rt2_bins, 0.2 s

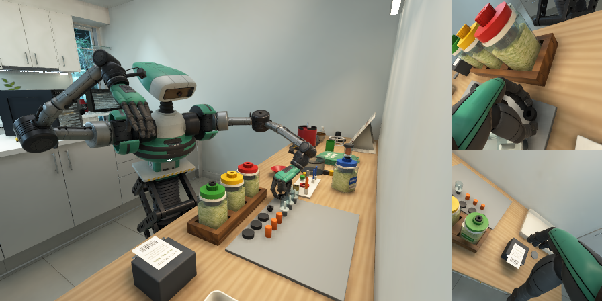R 424 -240 366, 0 -1 -100, 96 27 0, 96, tips 15 -12 123, 21 106 124, 4 106 125, -13 107 122, -28 104 102. L 533 303 33, 1 0 -100, 40 92 1, 28, tips 15 -25 124, 23 -68 126, 6 -68 126, -10 -40 66, -21 -39 59. Base. Camera 1115 -442 491, -77 58 -27, 61 79 -1

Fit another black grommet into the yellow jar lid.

0 128 128 128 128 128 128 0 128 128 128 128 128 128 128 128 128 128 128 128 128 128 128 128 128 128 128 128 128 189 128 130 128 128 127 128 128 125 128 128 128 128 128 128 128 128 128 128
